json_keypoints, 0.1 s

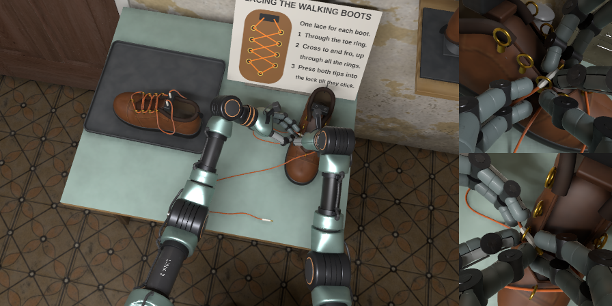R 719 23 868, 33 28 -90, 53 -85 -7, 0, tips 0 -7 145, 12 7 146, -12 2 145. L 730 62 855, 21 -82 -53, -91 -36 21, 5, tips 0 12 145, 12 -11 146, -12 -10 147. Base. Camera 131 58 2144, 34 11 -93, 34 -94 1
{"right": {"points": [679.5, -10.6, 975.9, 713.5, 31.7, 868.4, 724.1, 14.8, 866.9], "thumb": [0.0, -7.3, 144.8], "index": [11.5, 7.1, 146.2], "middle": [-11.5, 1.7, 145.1]}, "left": {"points": [705.0, 160.6, 919.6, 718.5, 57.7, 858.1, 741.1, 66.7, 852.9], "thumb": [0.0, 11.7, 145.3], "index": [11.5, -10.5, 146.5], "middle": [-11.5, -10.0, 146.7]}, "base": [0.0, 0.0, 0.000]}

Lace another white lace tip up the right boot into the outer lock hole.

{"right": {"points": [677.3, -16.9, 979.9, 711.2, 25.5, 872.4, 722.0, 8.3, 870.9], "thumb": [0.0, -1.3, 142.2], "index": [11.5, 2.3, 143.6], "middle": [-11.5, -1.2, 143.8]}, "left": {"points": [703.4, 171.4, 923.4, 717.1, 68.6, 861.8, 739.2, 77.5, 856.8], "thumb": [0.0, 11.8, 145.7], "index": [11.5, -10.4, 146.7], "middle": [-11.5, -9.8, 147.0]}, "base": [0.0, -0.2, 0.000]}
